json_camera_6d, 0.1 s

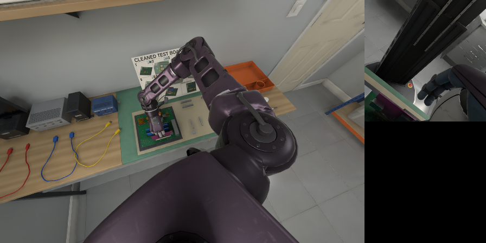R -109 50 642, 2 45 89, 29 85 -44, 29, tips 13 18 105, 20 60 106, 6 60 106, -8 34 55, -18 33 50. Base. Head -42 62. Camera 707, 0 -47 -88
{"arm": {"position": [-0.109, 0.050, 0.642], "rotation": [0.958, -0.265, 0.113, 0.287, 0.852, -0.437], "gripper": 0.029, "thumb": [0.013, 0.018, 0.105], "index": [0.020, 0.060, 0.106], "middle": [0.006, 0.060, 0.106], "ring": [-0.008, 0.034, 0.055], "little": [-0.018, 0.033, 0.050]}, "base": [0.000, 0.000, 0.000], "head": [-0.732, 1.077]}

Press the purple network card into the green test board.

{"arm": {"position": [-0.074, 0.025, 0.636], "rotation": [0.958, -0.271, 0.095, 0.287, 0.891, -0.353], "gripper": 0.040, "thumb": [0.013, 0.013, 0.105], "index": [0.020, 0.066, 0.106], "middle": [0.006, 0.065, 0.106], "ring": [-0.008, 0.034, 0.055], "little": [-0.018, 0.033, 0.050]}, "base": [0.000, 0.000, 0.000], "head": [-0.731, 1.077]}
